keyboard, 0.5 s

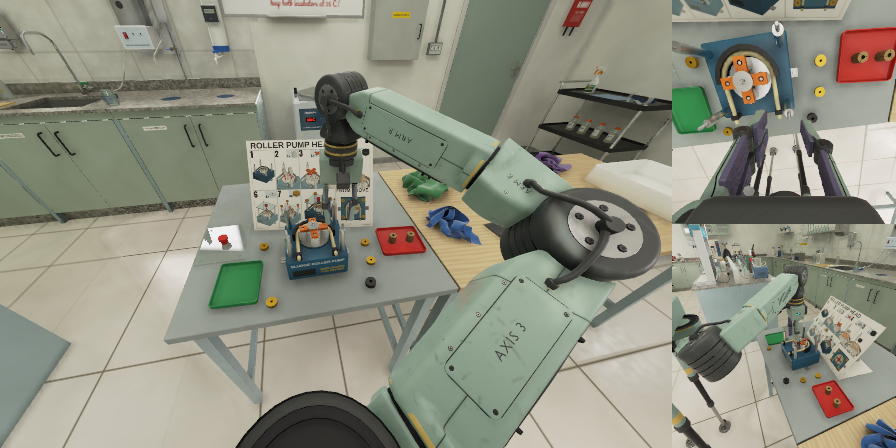R 9 325 425, 0 100 0, 100 0 4, 42. Base. Camera 1312, 0 65 76, 100 0 0

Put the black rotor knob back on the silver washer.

> d73 f83 s49 q1
